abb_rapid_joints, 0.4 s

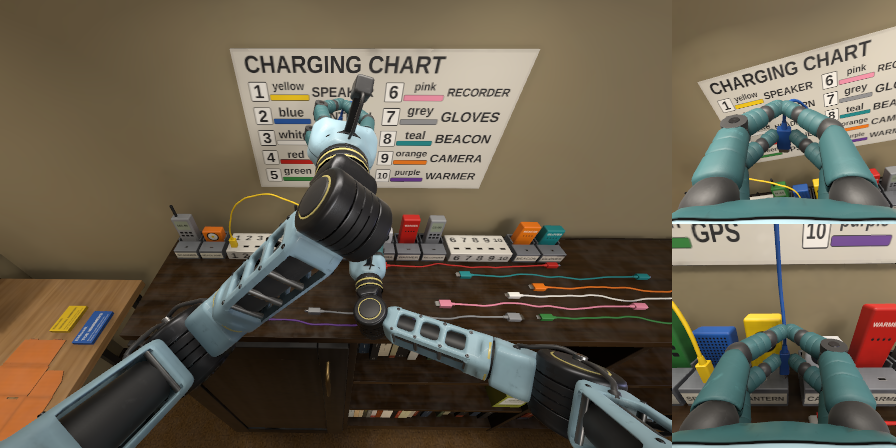R joints 39 24 -77 87 128 63 13, 619 -73 80, 100 -1 0, -1 -100 0, 0, tips 19 -2 131, 19 7 132, -19 11 130, -19 -10 129. L joints 49 -2 -49 117 149 89 -64, 541 -8 416, 100 0 1, 0 -97 -25, 0, tips 19 3 131, 19 -6 132, -19 -13 130, -19 13 130. Torso joints 872. Base. Head 0 43. Camera 137 -1 577, 73 0 -68, 0 -100 0
T_ROB_R: MoveAbsJ [39.3,23.7,-76.9,86.6,128.4,63.1,13.0], vmax, fine, tool0;
T_ROB_R: g_MoveTo 0.0;
T_ROB_R: Set_thumb [18.6,-2.2,130.7];
T_ROB_R: Set_index [18.6,6.7,132.3];
T_ROB_R: Set_middle [-18.6,11.1,129.6];
T_ROB_R: Set_ring [-18.6,-10.0,129.5];
T_ROB_L: MoveAbsJ [49.2,-2.3,-49.3,117.2,148.8,88.7,-63.8], vmax, fine, tool0;
T_ROB_L: g_MoveTo 0.0;
T_ROB_L: Set_thumb [18.6,2.9,130.7];
T_ROB_L: Set_index [18.6,-6.1,131.9];
T_ROB_L: Set_middle [-18.6,-12.9,130.5];
T_ROB_L: Set_ring [-18.6,13.3,130.2];
Set_torso [871.6];
Set_base [0.0,0.0,0.0];
Set_head [0.1,43.0];

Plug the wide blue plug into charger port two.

T_ROB_R: MoveAbsJ [39.5,23.5,-76.6,87.2,129.0,63.3,12.0], vmax, fine, tool0;
T_ROB_R: g_MoveTo 0.1;
T_ROB_R: Set_thumb [18.6,25.8,110.2];
T_ROB_R: Set_index [18.6,-33.7,98.1];
T_ROB_R: Set_middle [-18.6,-24.3,103.5];
T_ROB_R: Set_ring [-18.6,25.8,103.2];
T_ROB_L: MoveAbsJ [42.8,4.2,-47.9,123.7,149.0,85.9,-61.5], vmax, fine, tool0;
T_ROB_L: g_MoveTo 0.1;
T_ROB_L: Set_thumb [18.6,-25.0,110.4];
T_ROB_L: Set_index [18.6,34.9,97.9];
T_ROB_L: Set_middle [-18.6,25.6,102.6];
T_ROB_L: Set_ring [-18.6,-25.4,102.8];
Set_base [-0.1,0.1,0.0];
